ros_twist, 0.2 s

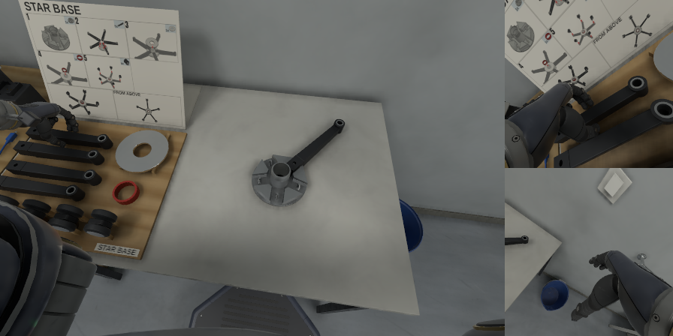R 463 -426 315, 0 0 -100, 100 0 0, 96, tips 15 -12 123, 21 106 124, 4 106 125, -13 107 122, -28 104 102. L 455 591 34, 0 0 -100, -100 -1 0, 38, tips 15 -20 124, 24 -73 125, 6 -74 125, -10 -41 66, -22 -39 60. Base. Head 9 58. Camera 100 11 571, 52 8 -85, 16 -99 0

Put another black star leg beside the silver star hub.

right_twist: {linear: {x: 0.000, y: 0.000, z: 0.000}, angular: {x: 0.00, y: 0.00, z: 0.00}}
right_gripper: {position: 0.096}
right_thumb: {thumb_x: 0.000, thumb_y: 0.000, thumb_z: 0.000}
right_index: {index_x: 0.000, index_y: 0.000, index_z: 0.000}
right_middle: {middle_x: 0.000, middle_y: 0.000, middle_z: 0.000}
right_ring: {ring_x: 0.000, ring_y: 0.000, ring_z: 0.000}
right_little: {little_x: 0.000, little_y: 0.000, little_z: 0.000}
left_twist: {linear: {x: 0.000, y: 0.002, z: 0.002}, angular: {x: 0.00, y: 0.00, z: 0.00}}
left_gripper: {position: 0.036}
left_thumb: {thumb_x: 0.000, thumb_y: -0.020, thumb_z: 0.000}
left_index: {index_x: 0.000, index_y: 0.020, index_z: 0.000}
left_middle: {middle_x: 0.000, middle_y: 0.017, middle_z: 0.000}
left_ring: {ring_x: 0.000, ring_y: 0.000, ring_z: 0.000}
left_little: {little_x: 0.000, little_y: 0.000, little_z: 0.000}
cmd_vel: {linear: {x: 0.000, y: 0.000}, angular: {z: 0.00}}
head: {pan: 0.00, tilt: 0.00}
